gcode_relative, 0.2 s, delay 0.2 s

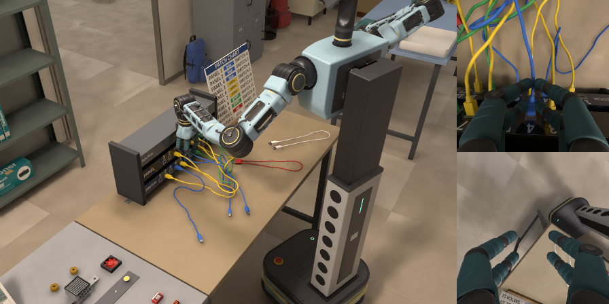R 268 -422 229, 0 0 -100, -81 59 0, 44, tips 19 -30 131, 19 30 131, -19 30 131, -19 -30 131. L 378 457 137, -1 0 -100, -36 93 0, 1, tips 19 9 132, 19 -8 132, -19 -13 131, -19 10 130. Base. Camera -889 1259 1219, 63 -50 -59, -62 -78 0

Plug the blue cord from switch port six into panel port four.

T1 G91 G1 X-0.8 Y-0.2 Z0.1 A0.1 B-0.1 C0.0 S44.9
T2 G91 G1 X-2.1 Y-0.3 Z-0.2 A0.0 B0.0 C0.0 S0.0
